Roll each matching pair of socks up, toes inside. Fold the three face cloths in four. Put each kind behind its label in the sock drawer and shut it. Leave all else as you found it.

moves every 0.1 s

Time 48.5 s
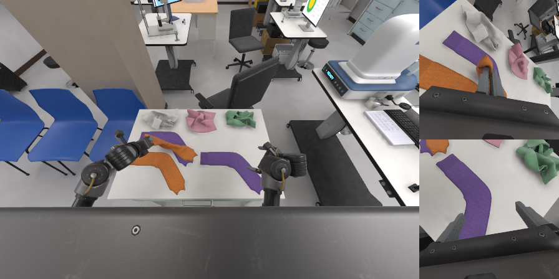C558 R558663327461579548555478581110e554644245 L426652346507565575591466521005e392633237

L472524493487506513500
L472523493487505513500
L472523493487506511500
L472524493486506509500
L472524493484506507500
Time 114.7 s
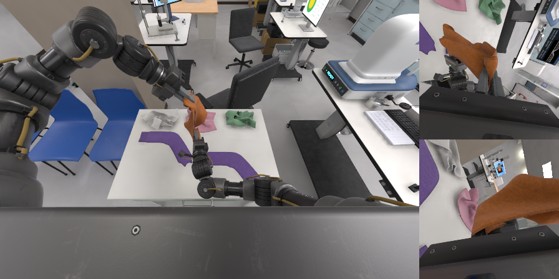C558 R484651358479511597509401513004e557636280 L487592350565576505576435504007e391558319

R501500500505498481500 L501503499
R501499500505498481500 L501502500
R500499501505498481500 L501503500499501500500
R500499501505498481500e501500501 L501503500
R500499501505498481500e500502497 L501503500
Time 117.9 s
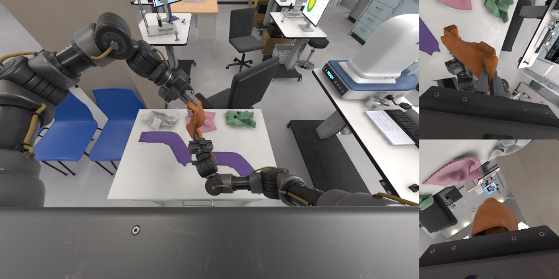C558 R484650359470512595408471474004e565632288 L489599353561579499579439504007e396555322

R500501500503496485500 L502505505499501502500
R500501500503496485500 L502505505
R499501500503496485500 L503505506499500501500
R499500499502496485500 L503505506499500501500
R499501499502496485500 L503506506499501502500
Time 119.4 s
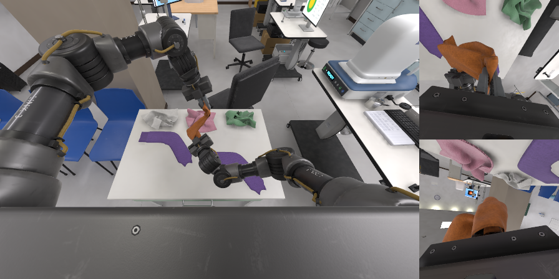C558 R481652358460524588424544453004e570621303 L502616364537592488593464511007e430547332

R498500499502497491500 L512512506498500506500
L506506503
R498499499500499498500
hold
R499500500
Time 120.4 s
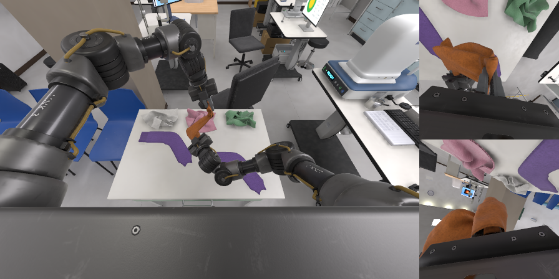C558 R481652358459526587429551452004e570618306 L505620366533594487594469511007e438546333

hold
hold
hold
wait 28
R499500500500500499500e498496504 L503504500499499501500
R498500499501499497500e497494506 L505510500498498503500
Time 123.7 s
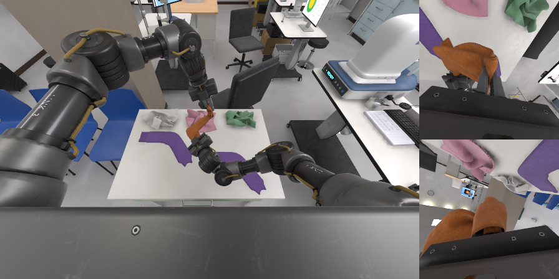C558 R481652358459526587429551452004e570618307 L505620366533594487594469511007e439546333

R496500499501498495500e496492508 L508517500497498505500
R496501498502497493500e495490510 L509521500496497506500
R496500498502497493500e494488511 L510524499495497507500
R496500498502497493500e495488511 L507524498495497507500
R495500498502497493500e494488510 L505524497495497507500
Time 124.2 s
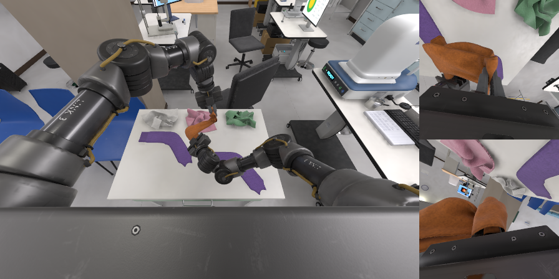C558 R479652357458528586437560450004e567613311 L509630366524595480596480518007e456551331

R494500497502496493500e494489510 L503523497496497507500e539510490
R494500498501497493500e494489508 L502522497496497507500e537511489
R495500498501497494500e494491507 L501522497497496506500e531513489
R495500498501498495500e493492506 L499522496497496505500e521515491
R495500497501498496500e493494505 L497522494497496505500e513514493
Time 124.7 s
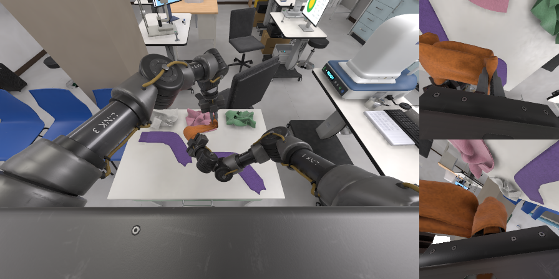C558 R476652356457530585446567449004e564608315 L509642364515596474597491524007e472557327

R494500498501499496500e492494504 L495522492498496505500
R494500498501499496500e492494503 L494522491498496505500
R494500497501499496500e493495503 L492522489498496504500
R495500497501499496500e493495503 L491522488497496504500
R496499498501499497500 L491518490498497504500
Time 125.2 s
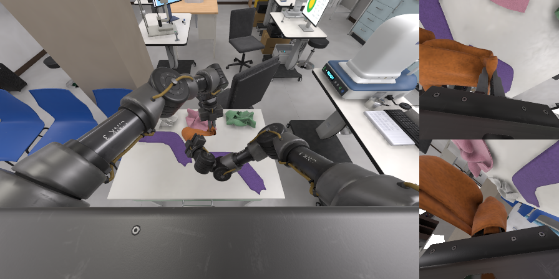C558 R474652355457531585451571449004e560606317 L506652360509595471595500530007e474564325

R496499499501499497500 L493513492498497503500
L496507495
hold
hold
hold
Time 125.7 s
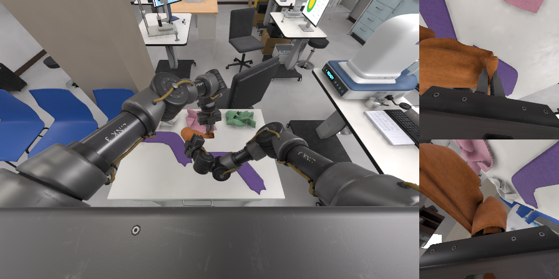C558 R473652354457531585454573450004e559605317 L504656357507595469594504533007e473566325

L501501500500500500507
L502501500500500500533
L502500500
L502497500501500500527
L501494500
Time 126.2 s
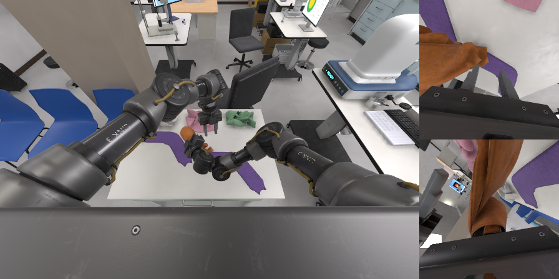C558 R473652354457531585454573450004e559605317 L505656357507595470595504532043e474567325

L500492500
L499489500
L499485500500500500505
L499481500
L499480499
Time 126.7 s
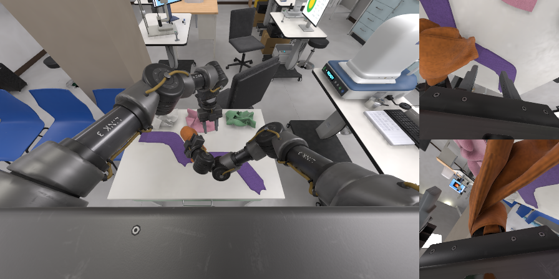C558 R473652354457531585454573450004e559605317 L504649357507595470595503532048e471562327

L499482499
L499485499
L499492499
L499497500499500500503
L500499500
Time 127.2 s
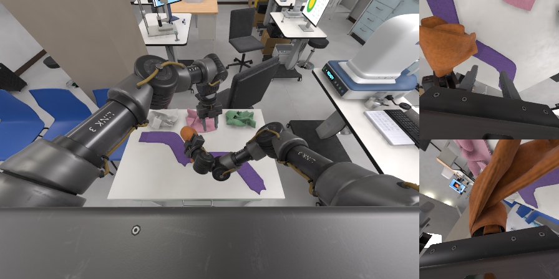C558 R473652354457531585454573450004e559605317 L504644357507595470595504532050e468558328

hold
hold
hold
hold
hold
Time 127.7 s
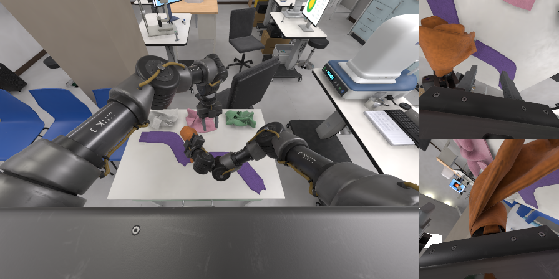C558 R473652354457531585454573450004e559605317 L504644357507595469595504532051e469558328

hold
hold
hold
hold
hold
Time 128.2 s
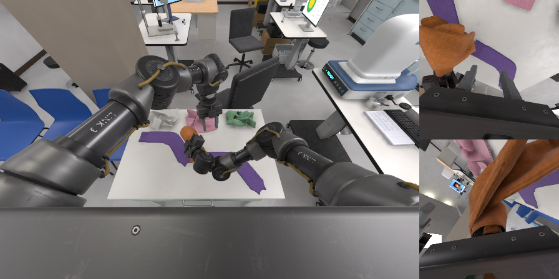C558 R473652354457531585454573450004e559605317 L504644357507595469595504532051e469558328

hold
hold
hold
hold
hold
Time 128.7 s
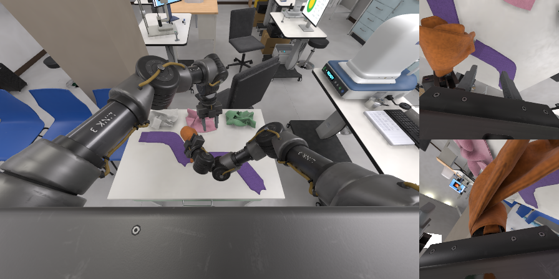C558 R473652354457531585454573450004e559605317 L504644357507595469595504532051e469558328

hold
hold
hold
hold
hold
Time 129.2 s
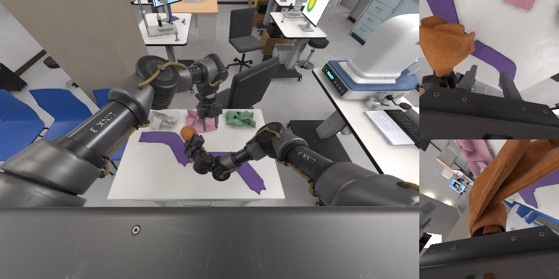C558 R473652354457531585454573450004e559605317 L504644357507595469595504532051e469558328

hold
hold
R498498499500499500500 L495492501502503499500e482487507
R496497499500498501500 L488482503503506497500e466477510
R493495498500498501500 L479469506505510494500e450468513
R490495496500497501500 L473462506507513493500
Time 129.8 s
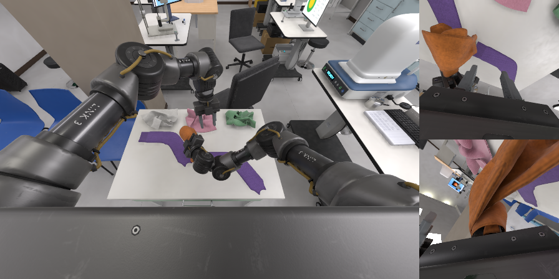C558 R472651354455531584454572449004e559605317 L500638358508596472597499525051e458550331

R489494495499496501500 L470459506508515492500
R489494495499496501500 L470463505507516492500
R490494495500496501500 L470470504507516493500
R489495494500496501500 L469476503507516493500
R488496494499496501500 L466485500507516495500
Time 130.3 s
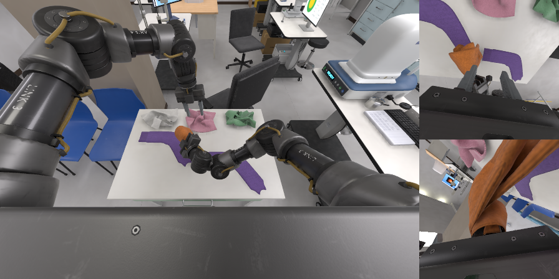C558 R467648352450531581456571446004e559603318 L487622361513597482599486501051e431536332

R486497493499496502500 L464492498506517497500e462485493
R486497493499495502500 L463496497505517499500
R486497492499495502500 L462497496505518501500
R487497492498495501500 L460498495505518501500
R485498490498495502500 L459498495505518501500
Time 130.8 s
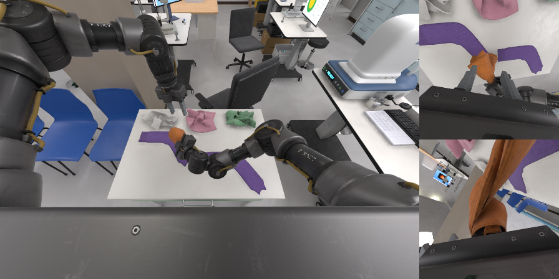C558 R460647348443531576458569440004e557603318 L466618359512599489593485467051e414531327

R485498490498496502500 L457498494505517501500
R484498490499496502500 L457499493506517501500
R484498489499495501500 L456499492506518501500e465489483
R484498489498495501500 L458498493505518501500e468491483
R484498488498495502500 L458498492505518501500e466497482
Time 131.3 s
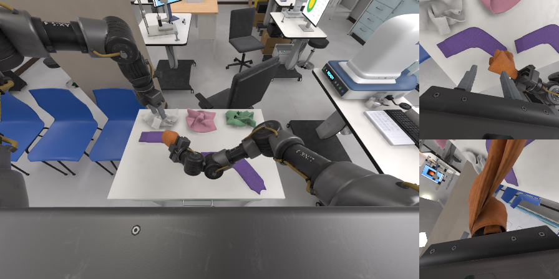C558 R452646343436531570461566436004e555604317 L445618356508600496579491439051e397526320

R483498488498495502500 L459499492505518501500
R483499488499495502500 L459499492506518501500
R484499488499496502500 L460499491506517501500
R485499488499496502500 L463499491505517501500
R485499487498495502500 L465500490505518501500
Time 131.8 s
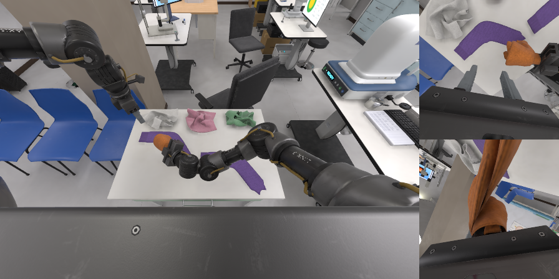C558 R444646337430531565464563431004e551605316 L425617351507600503557499418051e380527309

R485499488498495501500 L468500491505518500500
R485499488498496501500 L470500491505517498500e471501472
R485500487499496501500 L471501489505517496500
R485500486499496501500 L472503487506517495500
R486501486499496501500 L474505485506517495500
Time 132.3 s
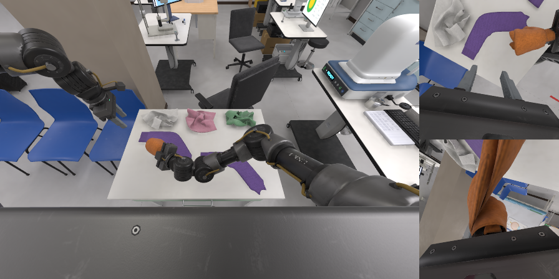C558 R437646331425531559468560427004e547605314 L410618346512599510530506405051e365529294

R486500486499496501500 L475507483505517495500
R486501485499496501500 L476509481505518494500
R487501485498496501500 L477510480505517494500
R487501485498496501500 L478511479505517494500e477525462
R486501485499497501500 L478512477505517495500
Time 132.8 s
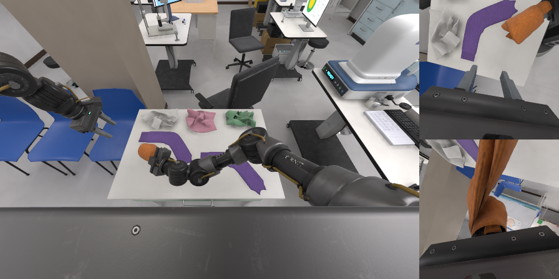C558 R430646323421531553472558423004e543606312 L398622337525596513501513401051e353538276

R486501485499497500500 L478514475505517495500
R487502484499496500500 L480515474505517494500
R487501484499496501500 L481516473505517494500
R487502483499496501500 L483517472505517494500
R487502483499496501500 L483517472505517494500
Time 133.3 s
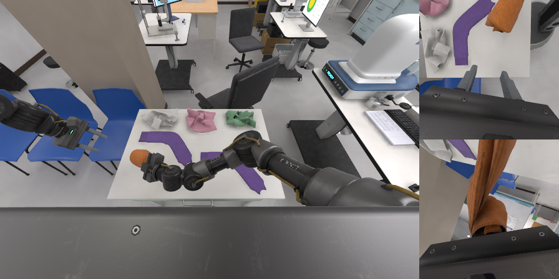C558 R423647316418531548475556421004e538608309 L389630324538592512474523406051e346547258

R488503483498496501500 L484517472505517495500
R490502486 L487515476504514496500
R493501490499498500500 L491511482503510497500
L496506490
R499500498
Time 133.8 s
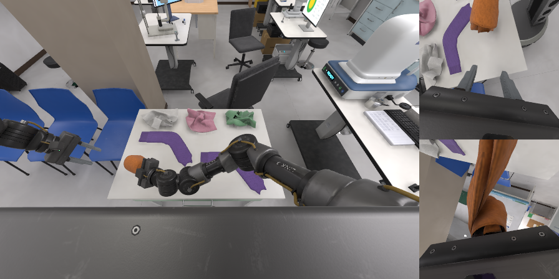C558 R419648310415531543479555419004e535609307 L383636314546588509458531415051e345551249

R500500500 L501499501500501500500
hold
hold
R501500500
hold
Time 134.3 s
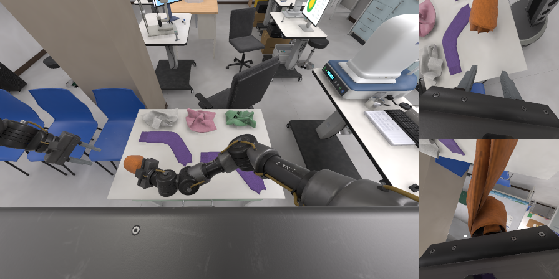C558 R418648309415531543479555419004e535609306 L383636313546588509457531415051e345551250

hold
R501500500
hold
hold
hold
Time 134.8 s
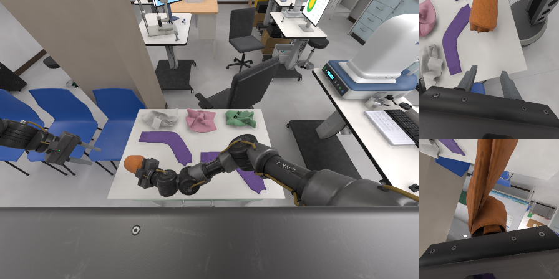C558 R419648310415531543479555419004e535609307 L383636313546588509457531415051e345551250

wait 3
R502503501 L501501500
R503507503 L502503500
R504513506 L502505501500500501500
R504515508499500499500 L503506502
R506517510 L503506502501499502500
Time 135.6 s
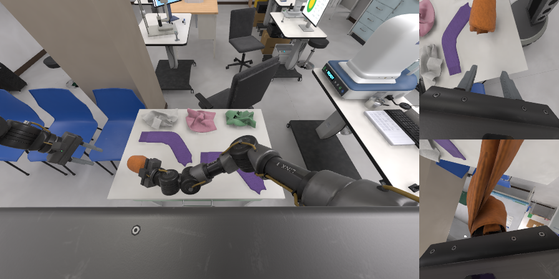C558 R420651311415531543479555419004e536610306 L383637314546588509457531415051e345551251

R506516511 L503507502
R507516512500500499500 L503507501500499502500
R507515512 L503507502
R508515513499500499500 L503507503500500502500
R508514514499500499500 L503508503500500502500
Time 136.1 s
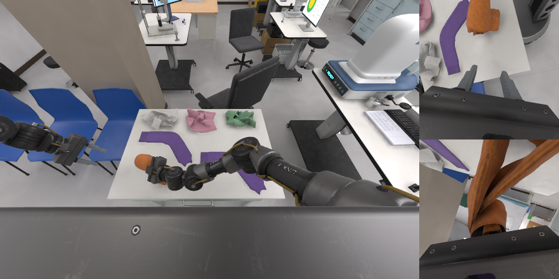C558 R422659317416533543480554419004e538612306 L385641315543590510457530415051e345551253

R508513514 L504507503500500502500
R508513514500500499500 L504507502500499502500
R508514514 L504508503
R508513514499500499500 L504508503500500502500e502504507
R508513515499500498500 L504508503500500502500e501505508
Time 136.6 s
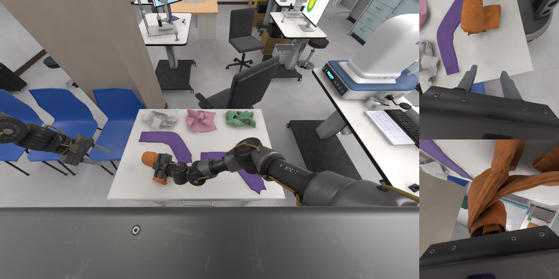C558 R426666324416534543480554418004e540613306 L386645317541591510457529415051e346551257

R508512515 L505508503500499502500
R508511515500500499500 L506508503500499502500
R509512514499500499500 L507508503500499503500
R509511515 L508508503500500503500
R509511516500500499500 L509509504500499503500
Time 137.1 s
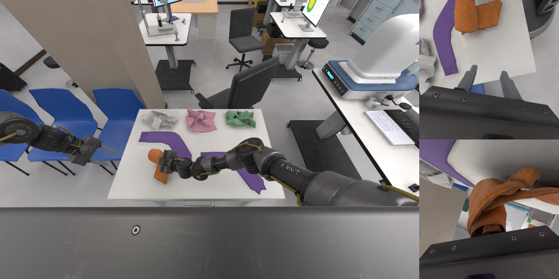C558 R430672332417537542482553417004e542613306 L389649318537593510456526414051e347553261

R508511515500500499500 L509509504500499503500
R508510515499500499500 L509509503
R507508512499500499500 L508507502500500502500
R506505509 L506505502
R503502505
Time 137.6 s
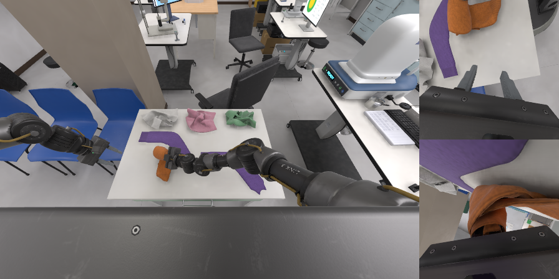C558 R434677339418539542482553417004e542613306 L394654320533594510456524414051e349554266

hold
R500500500 L500500500
hold
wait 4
R499499500
hold
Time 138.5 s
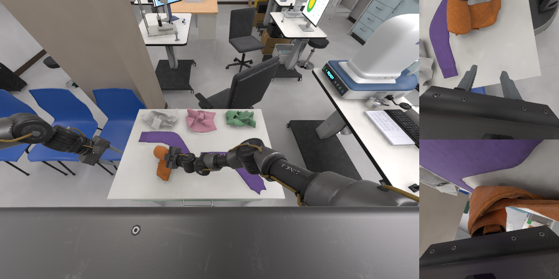C558 R434678339418539542482553417004e542614306 L394654320533594510456524414051e349554267

hold
hold
L506503496498499500500
L513508492497498499500
L523514487495498499500
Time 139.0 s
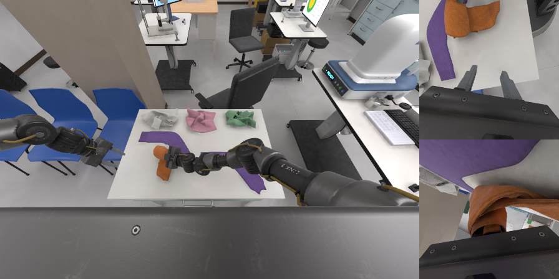C558 R434678340418539542482553417004e542613306 L397656318533594508458522412051e349554268

L528518485493497498500
L532519485492497498500
L532520485492496498500
L532520487492496498500
L531520488492497497500
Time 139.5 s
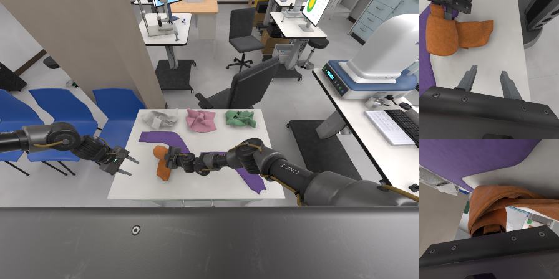C558 R434678340418539542482553417004e542613306 L413666311536593497463511408051e353560278

L531521491493497497500e516514526
L532521492494497498500
L532522494495497498500
L532522495495497498500
L532522496495498498500
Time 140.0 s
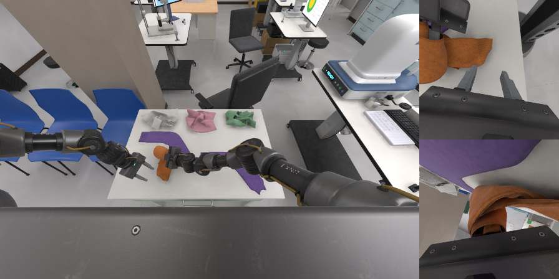C558 R434678339418539542482553417004e542614305 L428677308540591490468503405051e362569290

L532521497496498498500
L526518498497498498500
L519514500498498499500
L510507500499499499500
L504502500
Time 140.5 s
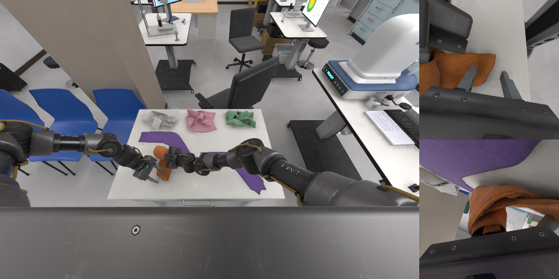C558 R434678339418539542482553417004e542614305 L438684308543589487471500404051e369578296

hold
hold
L500501500
L500503500
L500505499
L500505500
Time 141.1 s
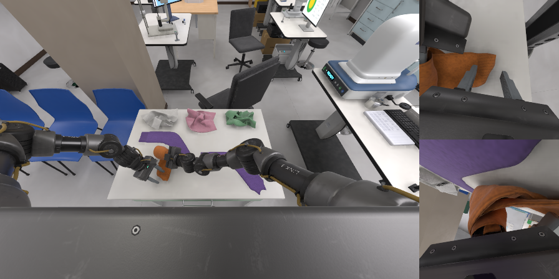C558 R434678339418539542482553417004e542614305 L438686308543589487471500404051e369579296

L500505500
L500505500
L500505500
L500505500
L500506500
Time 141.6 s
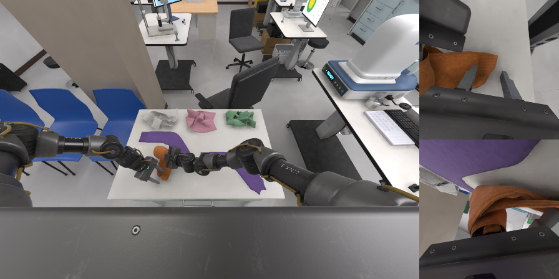C558 R434678340418538542482553417004e542614305 L438688308543589487471500404051e370580297

L500500500
hold
L500500500
hold
hold
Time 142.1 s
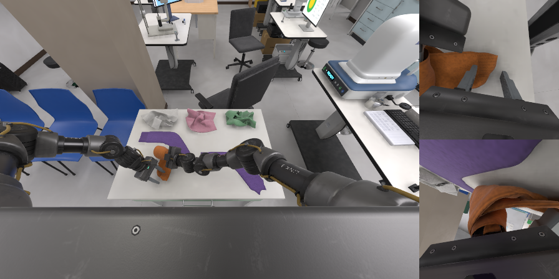C558 R434678339418539542482553417004e542614305 L438687308543589487471500404051e370580296

hold
L500501499500500500482
hold
hold
hold
hold
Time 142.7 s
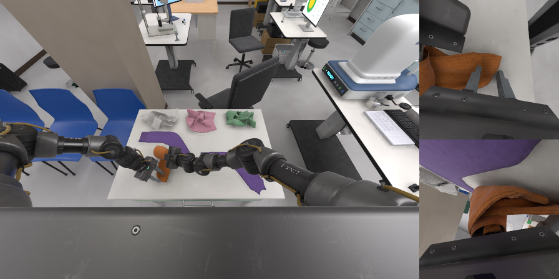C558 R434678340418539542482553417004e542614305 L438688308543589487471501404033e370580296

hold
L500502500
hold
hold
hold
L500502499
hold
hold
L500502499499500501500
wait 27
L501502499
hold
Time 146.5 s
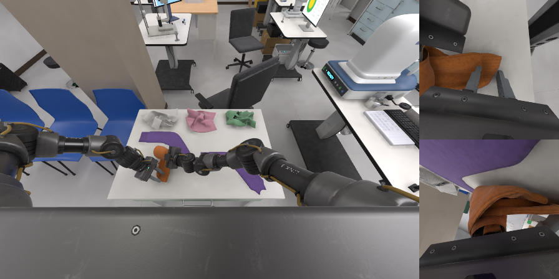C558 R434678340418538542482553417004e542614305 L438688308543589487471500404033e370580297

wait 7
L500502499500500500490
L500502499500500500490
L500502499499500500490
L500502499499500500490
hold
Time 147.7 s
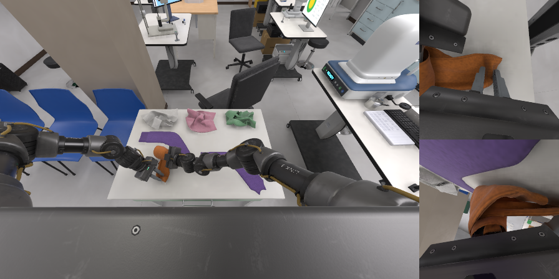C558 R434678340418538542482553417004e541614305 L439688308543589487471500404019e370580296

L500502499500500500497
hold
hold
L499502499499500501492
L499502499499500501492
